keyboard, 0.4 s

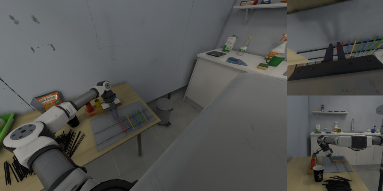R -189 539 413, 25 91 -34, 81 0 59, 13. Base. Camera 570, 0 64 77, 100 0 0

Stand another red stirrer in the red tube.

> d2 f10 s2
